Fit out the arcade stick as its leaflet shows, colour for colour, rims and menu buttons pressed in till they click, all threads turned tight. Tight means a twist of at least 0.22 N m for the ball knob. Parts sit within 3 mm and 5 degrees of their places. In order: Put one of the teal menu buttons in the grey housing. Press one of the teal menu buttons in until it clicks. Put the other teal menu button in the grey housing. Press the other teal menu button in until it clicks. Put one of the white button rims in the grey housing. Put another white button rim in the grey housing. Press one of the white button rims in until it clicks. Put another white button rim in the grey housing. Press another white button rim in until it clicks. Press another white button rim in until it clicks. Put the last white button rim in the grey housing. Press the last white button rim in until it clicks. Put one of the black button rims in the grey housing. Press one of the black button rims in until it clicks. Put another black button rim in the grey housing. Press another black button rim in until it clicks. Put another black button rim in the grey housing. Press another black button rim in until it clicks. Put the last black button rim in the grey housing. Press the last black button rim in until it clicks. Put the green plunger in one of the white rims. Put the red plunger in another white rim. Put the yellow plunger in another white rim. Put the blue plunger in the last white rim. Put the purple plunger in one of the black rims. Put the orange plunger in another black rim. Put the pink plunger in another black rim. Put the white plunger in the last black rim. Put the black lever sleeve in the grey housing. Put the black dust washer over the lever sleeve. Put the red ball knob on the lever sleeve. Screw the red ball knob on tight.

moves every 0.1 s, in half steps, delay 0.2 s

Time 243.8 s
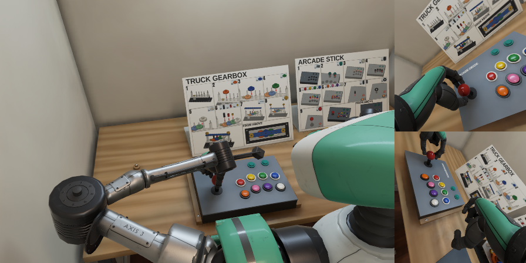C539 R588667413500600500423500564029t516517607i516577607m506544575r490540566l479539560e684627364 L512671403499600500508500400028t515474624i524430625m506432624r490460565l478461559e445612330

L500500502500594498500i498516496r500500497l501499497
L500500502502592498500t503473490i498518495m500512496r500500497l501499498
L502500502500590498500l501499498
L502500502500588498500i498519495m499512496r500500497l500500498
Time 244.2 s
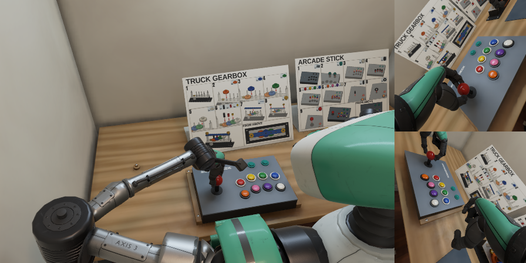C539 R588667413500600500423500564029t516517607i516577607m506544575r490540566l479539560e684627364 L511671403499600500453500412025t515471623i524430625m506434624r490460562l479460555e442615321

L502500502500590498500l500500498e508496531
L502500500500596500500
L502500500500604500500r500499497l500499498
L504500501498606500500
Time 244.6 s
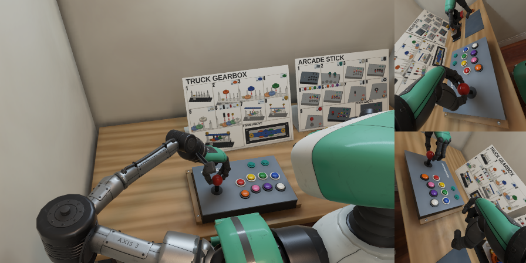C539 R588667413500600500423500564029t516517607i516577607m506544575r490540566l479539560e684627364 L512671404499600500409500458024t515471623i524430626m505435624r490460559l479460553e443615327

L504500499498608500500e541502588
L502500498500608500500t502477492i498517495m500509496r500499499l500499499
L502500496500606500500t502480494i498515496m501508497
L502500496500606500500t502483495i498514496m501506497r499499499e559498578
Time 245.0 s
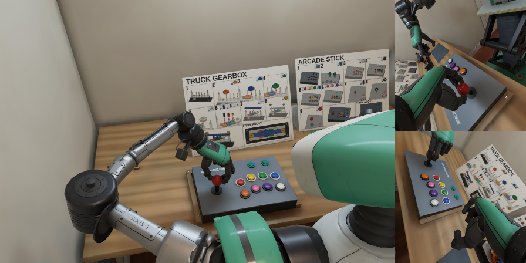C539 R588668414500600500423500564029t516517607i516577607m506544575r490540566l479539560e684627364 L513671404500600500409500542024t514471623i524430626m505434624r490458557l478459551e451616344

L501500496498606500500t503482495r499499499
L500498498500606502500t504480494m500507497e561492562
L498498498500606502500t504482495
L498498498500606500500r500499500e553476541
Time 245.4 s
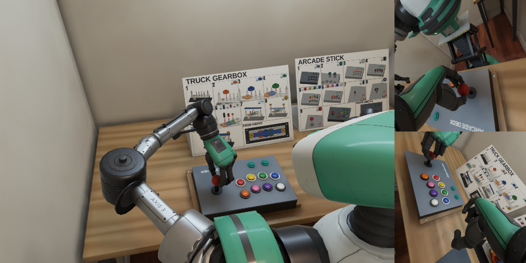C539 R588668413500600500423500564029t516517607i516577607m506544575r490540566l479539560e684627364 L514671404500600500463500593025t513472624i524430625m506434624r490458556l478458551e463616358

L498498498500606500500t504481494m500508497e549458530
L496496498500606500500t505477493i498516496m500509497e544448522
L496496498500600502500t505475491i498518495m500511496e533448510
L496496499500564502500t505473490e520460503
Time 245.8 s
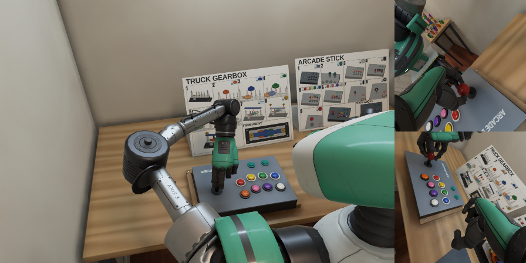C539 R588668413500600500423500564029t516517607i516577607m506544575r490540566l479539560e684627364 L514672403501600500537500593025t513472624i524430625m505434624r490457556l478458551e473609365

Re500492500
L494496501500504500500t506473490
hold
hold
